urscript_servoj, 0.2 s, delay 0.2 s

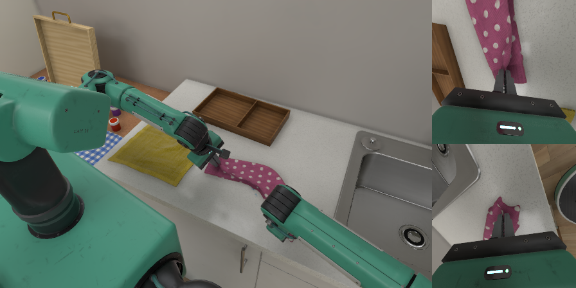R joints 85 62 -98 139 -125 84 1, 457 -254 22, 40 -8 -91, -90 16 -41, 3. L joints 82 32 -92 122 57 -85 -8, 522 58 25, 40 -7 -91, -90 15 -41, 3. Torso joints 628. Base. Camera 14 -345 757, 56 44 -71, 59 -80 -3
servoj([1.4861, 1.0787, -1.7104, 2.4328, -2.1897, 1.4659, 0.0178]) # right
rq_move(247) # right
servoj([1.4388, 0.5534, -1.6061, 2.1279, 1.0016, -1.4751, -0.1326]) # left
rq_move(248) # left
set_torso([0.628])
set_base([0.000, 0.000, 0.0000])

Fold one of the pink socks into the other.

servoj([1.4867, 1.0783, -1.7098, 2.4316, -2.1877, 1.4661, 0.0171]) # right
rq_move(243) # right
servoj([1.4392, 0.5537, -1.6058, 2.1271, 1.0016, -1.4750, -0.1334]) # left
rq_move(255) # left
set_base([0.000, 0.000, 0.0004])
